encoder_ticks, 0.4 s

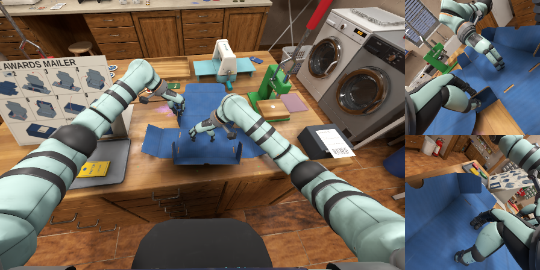R joints 44 19 -34 88 90 -93 -10, 466 -5 14, 1 1 -100, 9 100 1, 60, tips 13 2 104, 18 75 105, 4 75 105. L joints 62 28 -35 59 113 -96 -29, 568 97 60, -5 0 -100, -6 100 1, 0, tips 14 -35 104, 18 -45 105, 5 -37 59. Torso joints 292. Base. Head -1 49. Camera 109 -1 531, 59 -1 -81, -1 -100 0
2553,2268,1664,3049,3069,994,1936,60,13,2,104,18,75,105,4,75,105,2756,2364,1647,2715,3336,956,1723,0,14,-35,104,18,-45,105,5,-37,59,292,0,0,2048,2042,2608

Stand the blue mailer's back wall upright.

2547,2265,1663,3039,3063,999,1925,58,12,4,104,18,75,105,3,75,106,2648,2446,1648,3007,3238,1034,1806,0,15,-50,97,17,-31,98,5,-37,55,291,0,0,2048,2041,2607
